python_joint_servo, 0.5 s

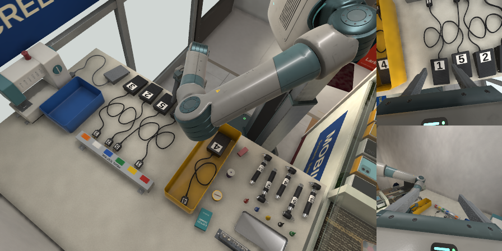R joints 51 32 -15 88 -64 82 -41, 659 -154 528, 3 99 -13, 99 -4 -14, 128. L joints 69 20 -109 118 51 -93 -28, 459 92 87, 21 22 -95, 74 -68 0, 81. Torso joints 925. Camera 553 672 966, -11 -47 -87, -99 11 6
right.servo_j([0.882, 0.557, -0.265, 1.530, -1.111, 1.437, -0.709])
right.gripper.move(0.128)
left.servo_j([1.211, 0.351, -1.904, 2.051, 0.896, -1.621, -0.482])
left.gripper.move(0.081)
torso.move(0.925)

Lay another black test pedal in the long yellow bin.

left.servo_j([1.160, 0.318, -1.942, 2.004, 0.834, -1.597, -0.484])
left.gripper.move(0.085)
